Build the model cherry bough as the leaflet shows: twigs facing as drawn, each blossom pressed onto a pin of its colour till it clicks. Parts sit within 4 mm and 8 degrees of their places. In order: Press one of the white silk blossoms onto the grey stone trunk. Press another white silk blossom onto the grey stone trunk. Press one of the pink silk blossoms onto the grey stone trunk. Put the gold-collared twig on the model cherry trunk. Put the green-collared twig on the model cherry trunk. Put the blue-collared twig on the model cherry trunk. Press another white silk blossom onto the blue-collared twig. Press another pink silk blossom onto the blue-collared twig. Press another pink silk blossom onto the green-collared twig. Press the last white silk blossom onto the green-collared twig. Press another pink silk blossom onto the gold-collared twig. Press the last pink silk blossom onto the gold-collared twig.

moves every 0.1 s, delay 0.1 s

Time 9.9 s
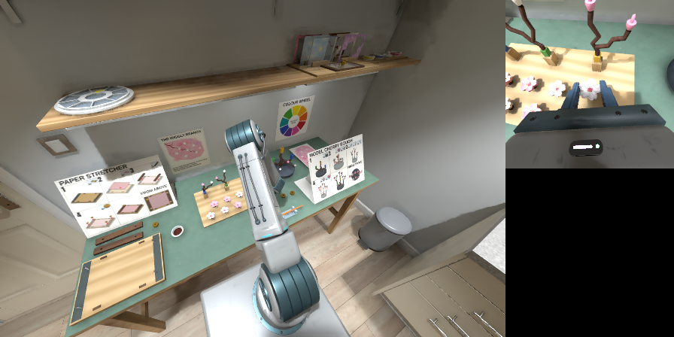C543 R500680410454566559579500561037e497562349

R528474513500521500500
R528477513500521500500
R528480512500521500500
R527482512500521500500
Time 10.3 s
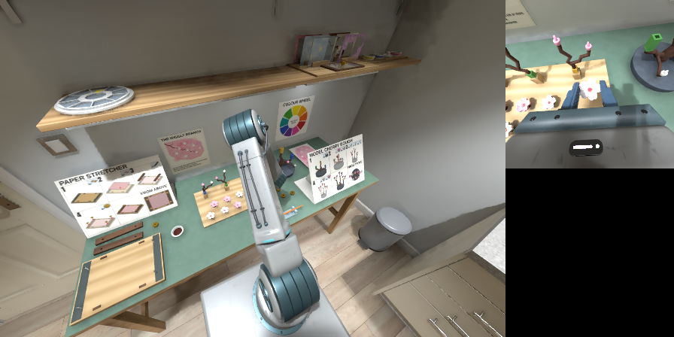C543 R512670415472566570593501536037e497554343

R527484512500521499500
R527485513500521499500
R527486512500521500500
R527487513500521500500
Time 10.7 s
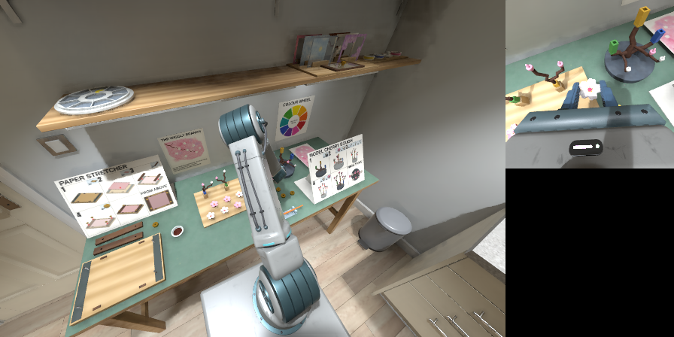C543 R522663420494566575600501508037e495550340

R527489513500521499500
R526491513500521499500
R527492513500521499500
R528493514500521500500
